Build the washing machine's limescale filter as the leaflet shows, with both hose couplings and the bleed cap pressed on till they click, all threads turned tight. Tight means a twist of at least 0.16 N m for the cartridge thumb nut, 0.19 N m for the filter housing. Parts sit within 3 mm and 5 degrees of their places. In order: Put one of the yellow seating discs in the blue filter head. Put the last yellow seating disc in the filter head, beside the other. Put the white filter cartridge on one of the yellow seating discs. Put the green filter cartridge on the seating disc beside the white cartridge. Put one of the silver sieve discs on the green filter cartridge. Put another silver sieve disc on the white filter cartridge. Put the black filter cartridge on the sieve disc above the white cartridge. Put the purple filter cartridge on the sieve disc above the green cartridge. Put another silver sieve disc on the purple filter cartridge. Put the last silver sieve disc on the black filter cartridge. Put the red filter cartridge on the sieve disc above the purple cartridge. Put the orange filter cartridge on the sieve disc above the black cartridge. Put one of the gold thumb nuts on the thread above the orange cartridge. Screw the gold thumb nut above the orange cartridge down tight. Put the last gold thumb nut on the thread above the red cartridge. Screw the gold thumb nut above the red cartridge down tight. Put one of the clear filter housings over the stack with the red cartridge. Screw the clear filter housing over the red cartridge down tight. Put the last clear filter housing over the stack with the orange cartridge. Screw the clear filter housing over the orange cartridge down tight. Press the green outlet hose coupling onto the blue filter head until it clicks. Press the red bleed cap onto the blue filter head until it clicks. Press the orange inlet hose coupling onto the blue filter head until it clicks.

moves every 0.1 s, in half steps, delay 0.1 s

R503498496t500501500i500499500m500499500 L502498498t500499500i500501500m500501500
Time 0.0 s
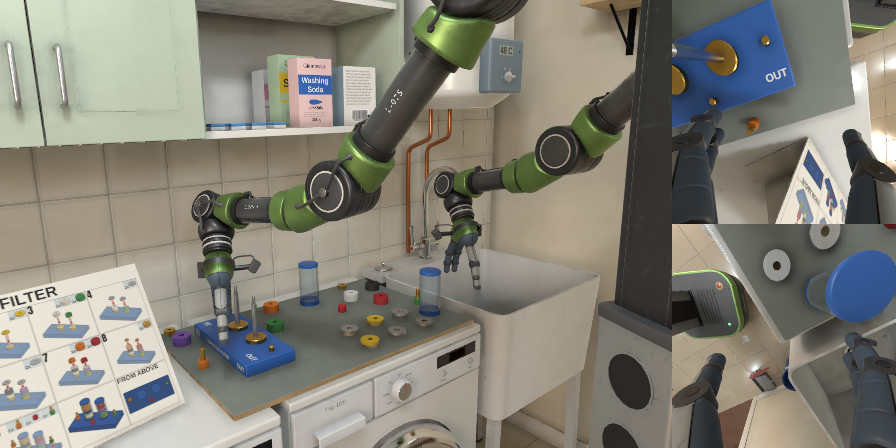C512 R584602560500600500477500597126t500425646i512573647m488573647e625519507 L443602492500600500522500403126t500575645i512426647m488426647e507529459

R508500502504496503500t500509500i500491500m500491500 L512504492500506500500t500491500i500509500m500509500
R516506511507488505500t500512500i500488500m500488500 L527514485500516500500t500488500i500512500m500512500
R530510522511478508500t500511500i500489500m500489500 L549522479500528498500t500489500i500511500m500511500
R542512533515470509500t500510499i500490499m500490499 L568528477501540496500t500489500i500511500m500511500
R554512537517464509500t500511500i500489500m500489500 L582524486501548494500t500489500i500511500m500511500
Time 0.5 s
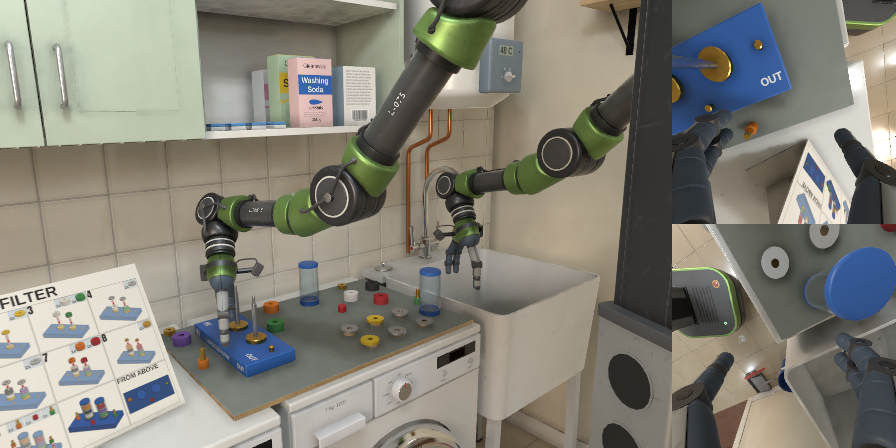C512 R586603562497600503471496596107t500437646i512561647m488561647e627521506 L446604490501600500514500401108t500563646i512438647m488438647e513533455

R557510540517458509500t500511500i500489500m500489500 L588518497499552494500t500489500i500511500m500511500
R560506538517456509500t500512500i500488500m500488500 L589508511499554494500t500489500i500511500m500511500
R562504537515454509500t500511500i500489500m500489500 L590498528499554494500t500489500i500511500m500511500
R564500535515454507500t500511500i500489500m500489500 L588490542501554494500t500489500i500511500m500511500
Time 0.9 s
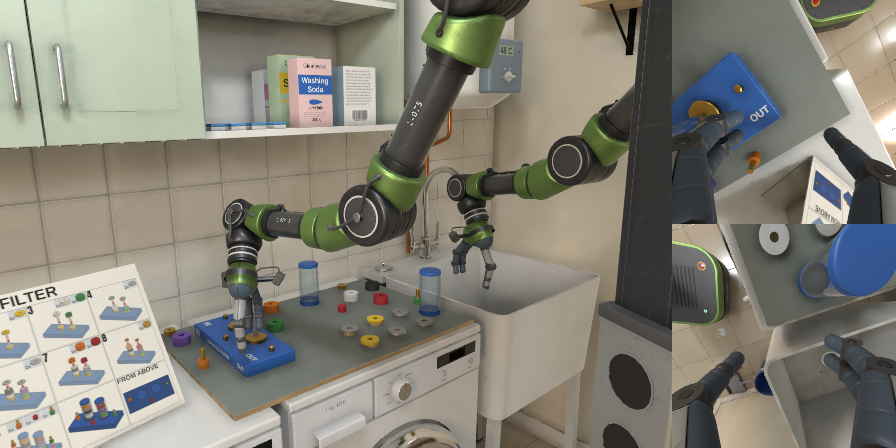C512 R594605568491599510452486587081t500450646i512548647m488548647e632525504 L459607490504600499487500401082t500550646i512451647m488451647e525540451

R565494533513454505500t500510500 L590482552504554493500t500490500
R568488530513454505500t500503500i500497500m500497500 L590476561504554493500t500498500i500503500m500503500
R568484526512452502500t500510499i500492499m500492499 L591472565504554493500t500492499i500507499m500507499
R569478524510452502500t500499500i500499500m500499500 L592466571504554493500t500500499i500501500m500501500
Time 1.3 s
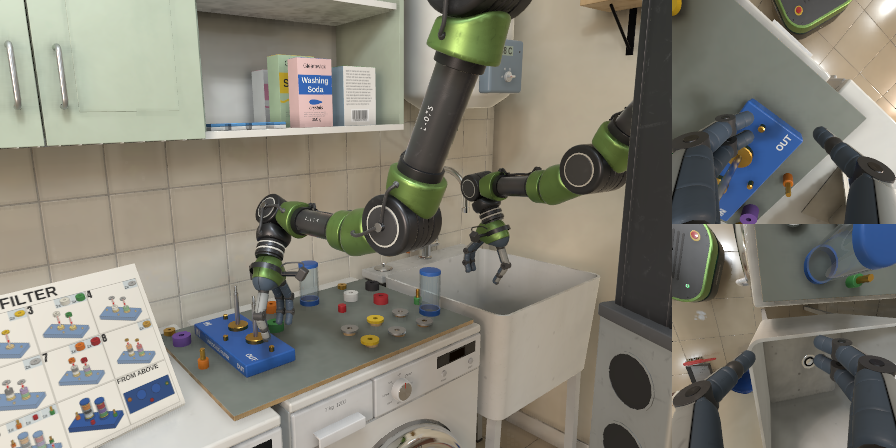C512 R604604574484598514433479571063t500460646i512540647m488540647e638530501 L473605498507600499460502409065t500541646i512459647m488459647e533543449

R569472522510452502500t500499500 L594464571504554493500
R571468520508452500500 L596460574504554493500t500503500
R572462518508452500500 L598458572503554494500
R572458516509452498500 L600454571503554494500
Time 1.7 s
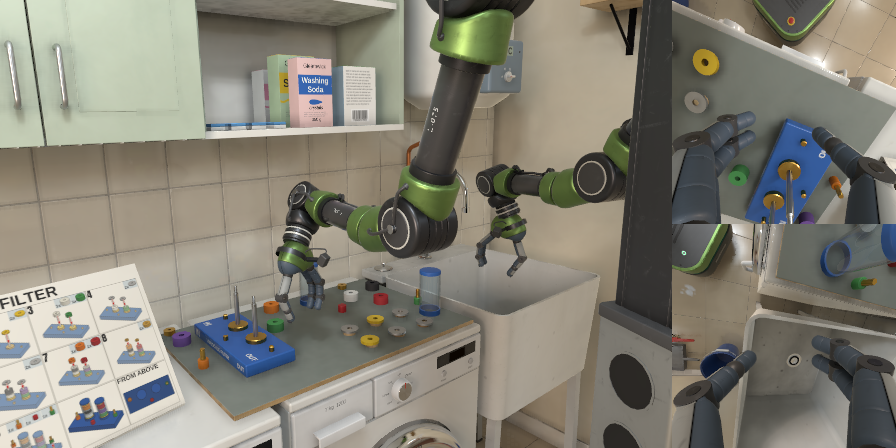C512 R614600577480597514418475551061t500460646i512539647m488539647e643533497 L487600509510599497436505424062t500540645i512461647m488461647e539544450

R572452516509452498500 L601452569503554494500
R573448512507452495500 L601448565504554493500
R575444511507452495500 L602446563505554493500
R576442509507452495500 L603444559505554495500
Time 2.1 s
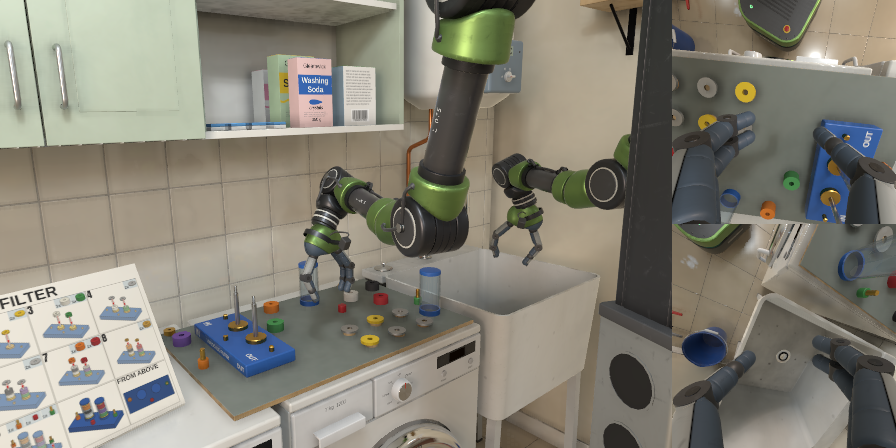C512 R625593580477597513407475528062t500460646i512539647m488539647e648536494 L502593519512599496417508445063t500541645i512461647m488461647e543544452

R576440507507454493500 L601442555505554495500
R575438503507454493500 L602440551503554496500
R575436501508454491500 L601438548503554496500
R576436499508452489500 L599438544503554496500
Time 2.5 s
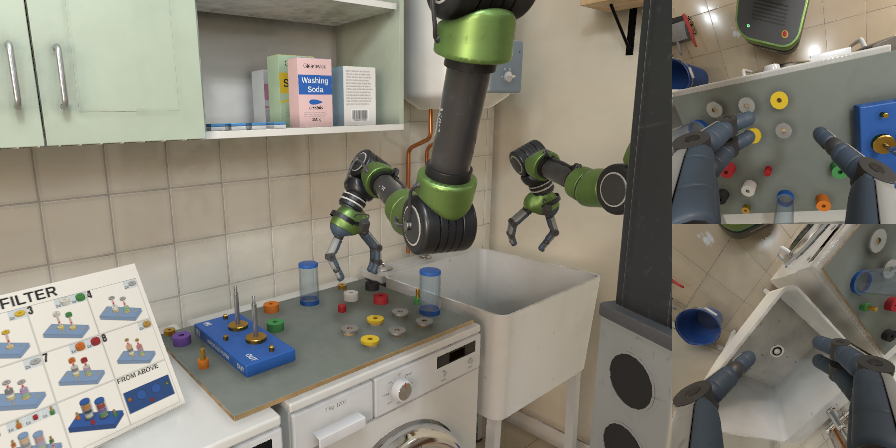C512 R636584581477597511403477503062t500460646i512539647m488539647e652538491 L518584528513599494405510471063t500541645i512461647m488461647e547543454

R576436497509452487500 L598436540503554496500
R575434494509454487500 L597434535504554499500
R575434492507454487500 L595432535504554499500
R573434490507454485500 L595432533504556499500
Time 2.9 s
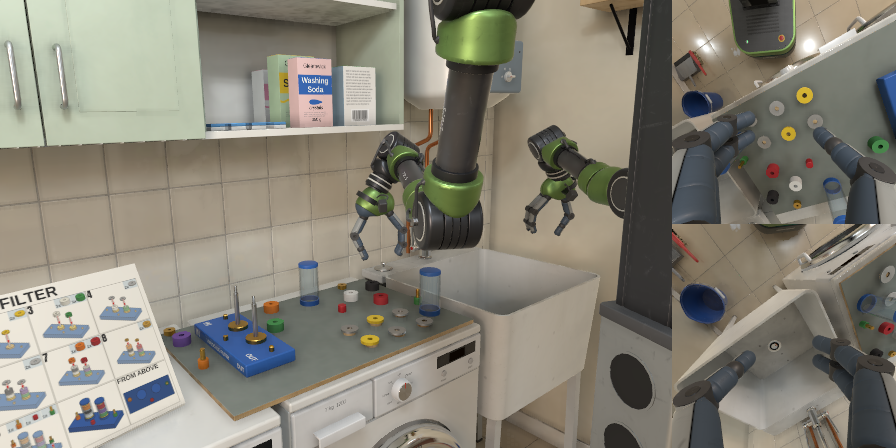C512 R649573580481598509405484475062t500460646i512539647m488539647e655540488 L534573535511599492401511503063t500541645i512461647m488461647e552543456

R572434488507454485500 L596432531504556499500
R570434487507454483500 L596434529506556501500
R568434485507456483500 L595434527506554501500
R568434485508456481500 L595434525508554502500
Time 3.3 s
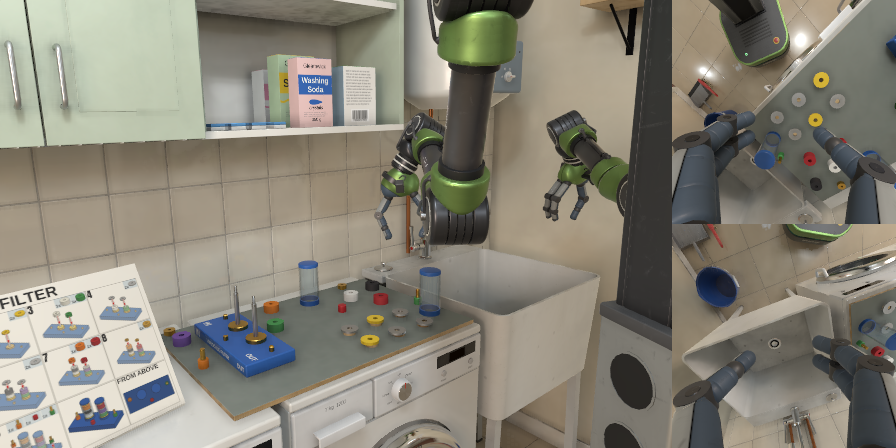C512 R659565579486599509411491455062t500460646i512539647m488539647e658541486 L547564539509599491405511529063t500541645i512461647m488461647e556541460

R567432483510456482500 L598432521508554502500
R565432482510456480500 L600434520508554502500
R563434482510458480500 L600432518508554502500
R561434481511458478500 L601434514508554502500
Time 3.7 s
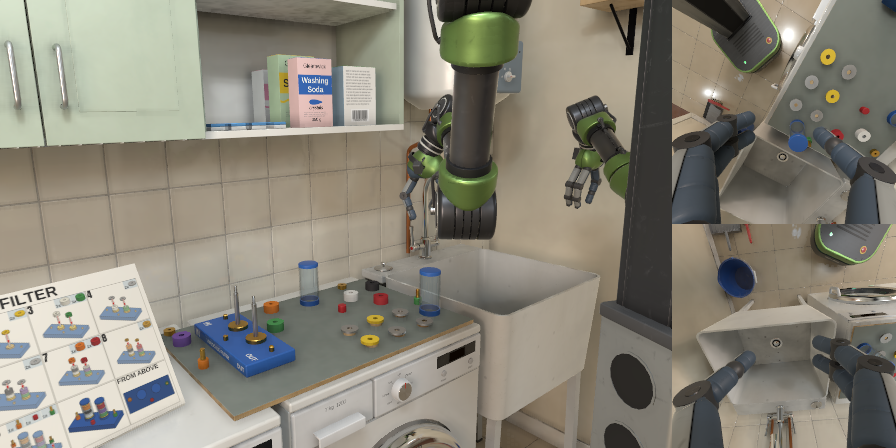C512 R669555577493599511424502435062t500460646i512539647m488539647e661542483 L562554543505600493417508555063t500541645i512461647m488461647e561540463

R561434481511460476500 L602434510508554502500
R557434481511460474500 L604434508510554502500
R555434480511464474500 L603436504509552504500
R547442481511468476500 L592442500509546504500
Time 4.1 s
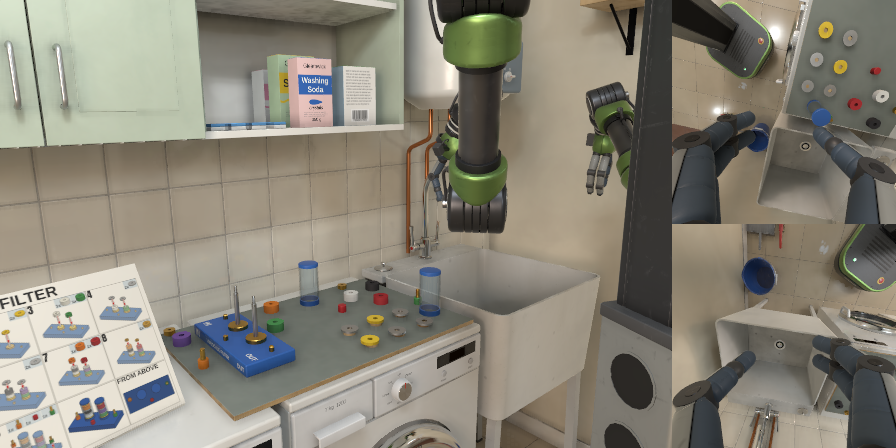C512 R678545574503599516440514421062t500460646i512539647m488539647e663543481 L578545545502600496435504576063t500541645i512461647m488461647e568538466

R538450483508474479500 L576452497507538504500
R525466487 L552468496506526501500
R514478493504490493500 L529480498
hold
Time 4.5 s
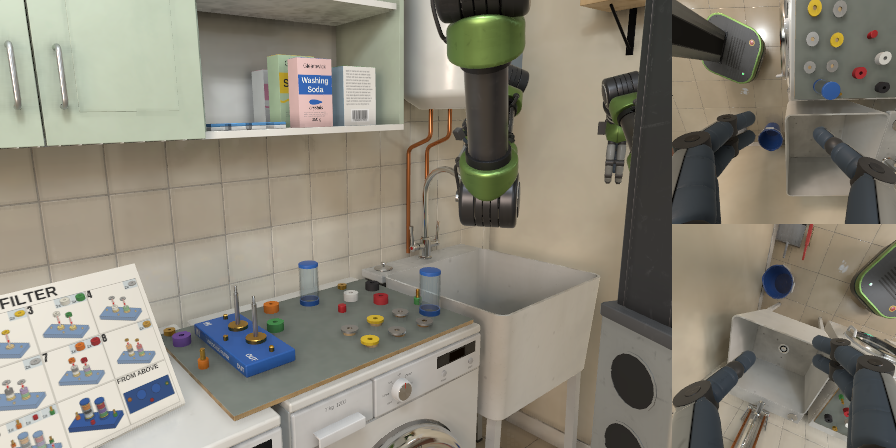C512 R685538572511597520453523415062t500460646i512539647m488539647e664543480 L589538545500600500451500587063t500541645i512461647m488461647e572536467

hold
hold
hold
hold
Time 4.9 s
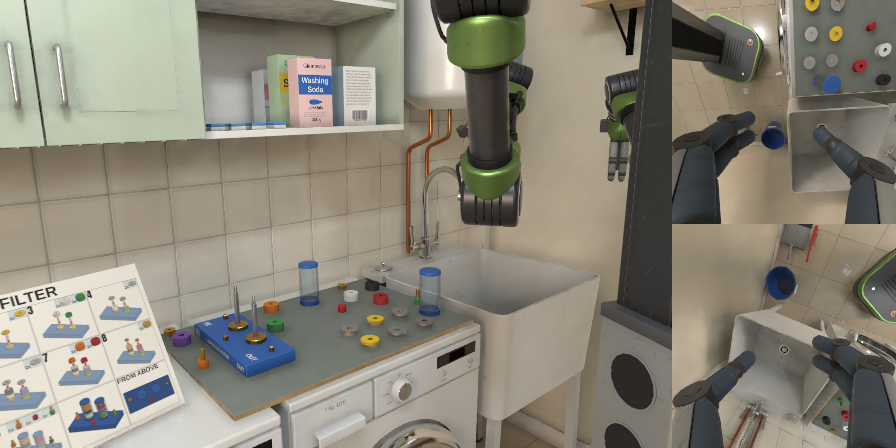C512 R685537572511597521455524414062t500460646i512539647m488539647e664543480 L590537545500600500453500588063t500541645i512461647m488461647e572536467

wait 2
R497498493 L495498495
L495498493
hold
R497496495
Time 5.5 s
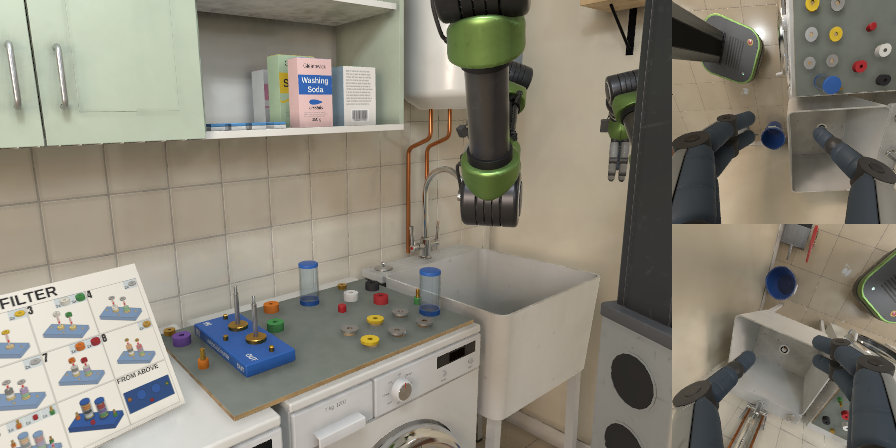C512 R685537572511597521454524414062t500460646i512539647m488539647e664543480 L590537544500600500453500588063t500541645i512461647m488461647e572536467

hold
hold
hold
B501500501
B505502510
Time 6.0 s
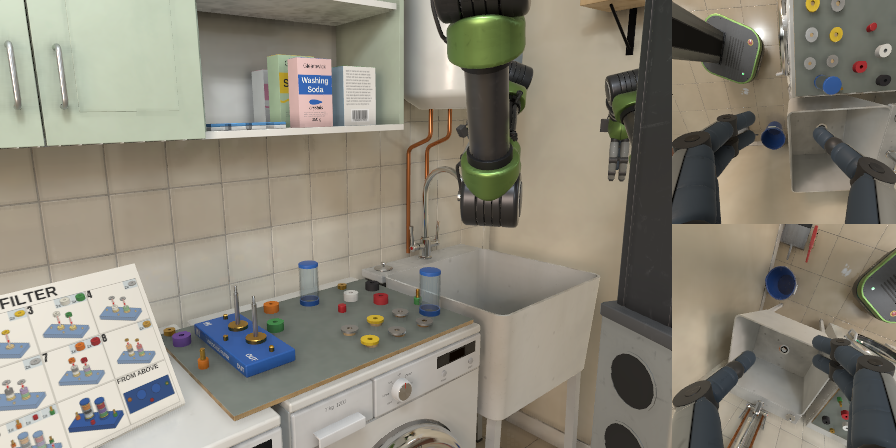C512 R685537572511597521455524414062t500460646i512539647m488539647e664543480 L590537544500600500453500588063t500541645i512461647m488461647e572536467

B513505525
B522508541
B530511555
B535513565
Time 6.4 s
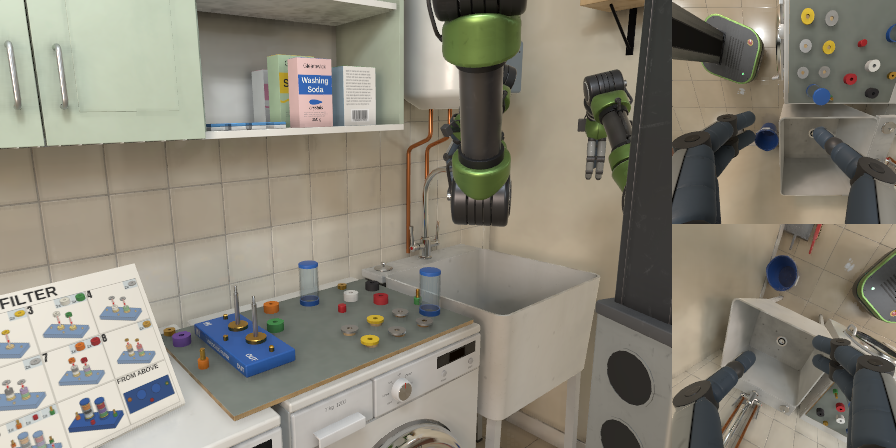C512 R664537585508597523464524410062t500460646i512539647m488539647e653543492 L573536547500600500444499583063t500541645i512461647m488461647e562536470

B538515571
B538515572
B536514569
B532512561
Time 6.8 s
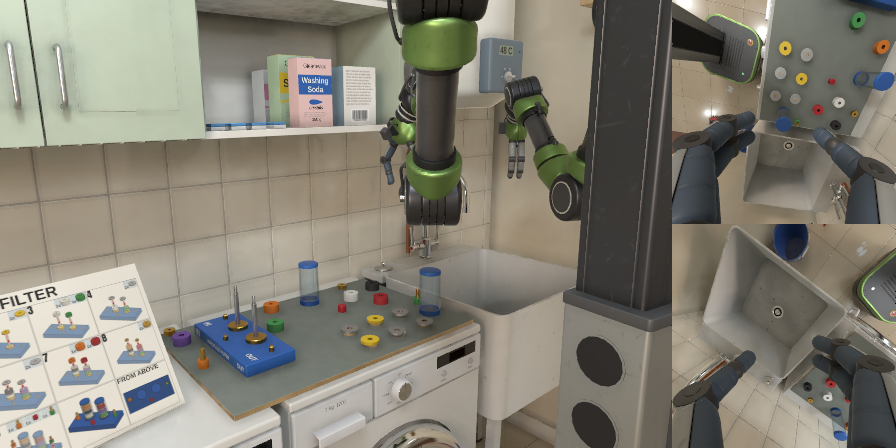C512 R618537607504597523483524404062t500460646i512539647m488539647e627543512 L536537552500600500428500570063t500541645i512461647m488461647e543536472

B526510549
B518507535
B509503518
hold
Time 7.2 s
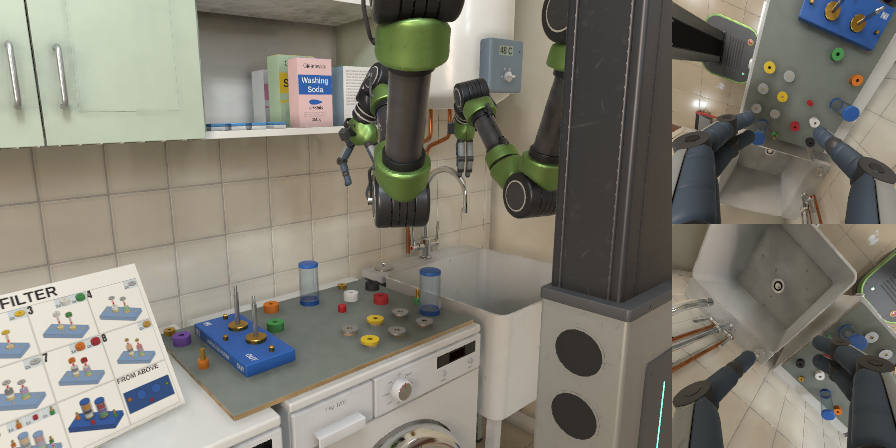C512 R592537613502597524493524403062t500460646i512539647m488539647e612543520 L517537549501600500421500561063t500541645i512461647m488461647e533536471

hold
hold
hold
hold
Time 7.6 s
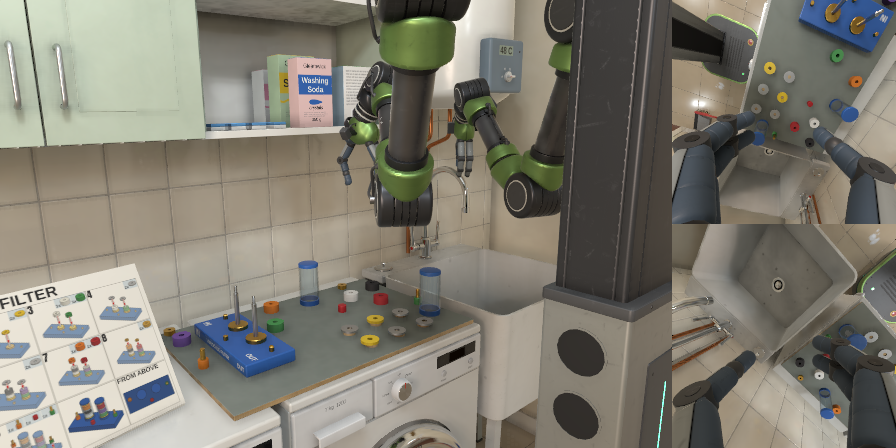C512 R594537613501597524493524403062t500460646i512539647m488539647e612543520 L519537549500600500421500562063t500541645i512461647m488461647e533536471

hold
hold
L501498496
hold
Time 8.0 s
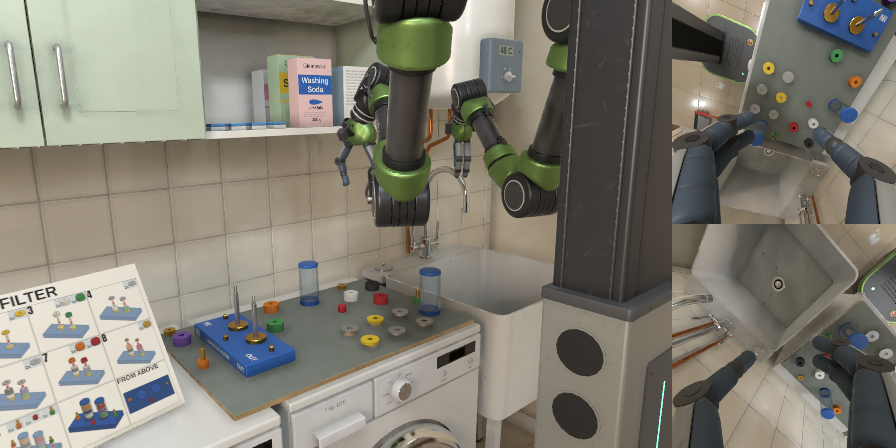C512 R593537613502597524493524403062t500460646i512539647m488539647e612543520 L518537549500600500421500561063t500541645i512461647m488461647e533536472

hold
hold
hold
hold
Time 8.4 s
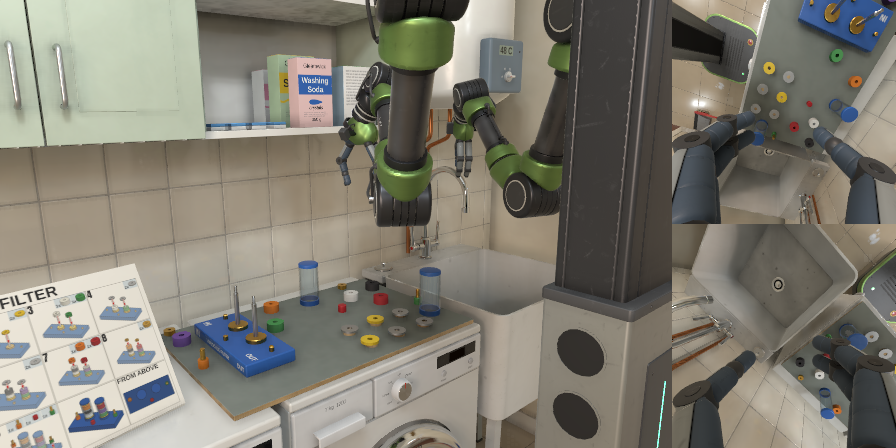C512 R594537613501597524493524403062t500460646i512539647m488539647e612543520 L518537549500600500421500561063t500541645i512461647m488461647e533536472

hold
R501504496 L501504496
R501512496e500514502 L501512496e500514502
R501524496e500526502 L501526496e500526502
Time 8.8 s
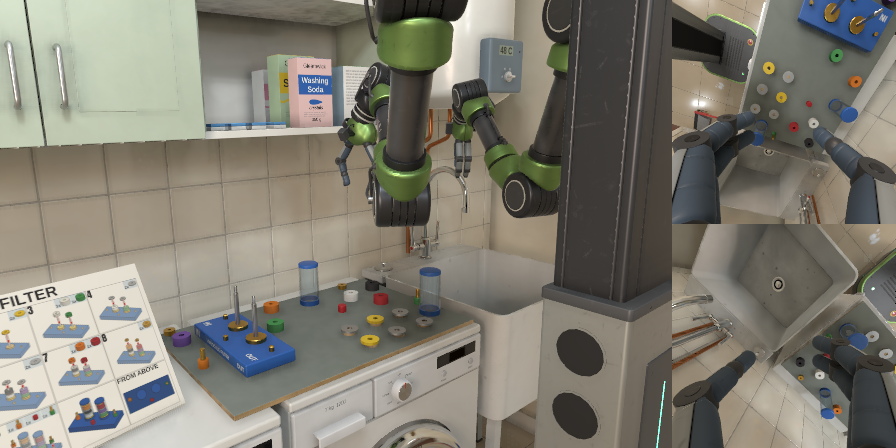C512 R593538613502597524493524403062t500460646i512539647m488539647e612544520 L518537549500600500421500561063t500541645i512461647m488461647e533536471

R501536496e497540504 L501538496e499540504
R499548496e500550502 L499548496e500550502
R498560498e500556498 L498560498e498556500
R499566496e501560494 L499568496e499560496
